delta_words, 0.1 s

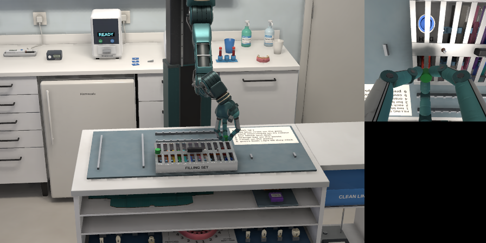R 181 1045 2175, 0 100 0, -91 0 42, 15, tips 0 -14 151, 14 8 152, -15 9 151. Base. Camera 1139, 0 41 91, 100 0 0

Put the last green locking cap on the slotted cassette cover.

R left 23 down 4 near 29 cw 1 close 15t500516491i478489486m522487486 B500500500
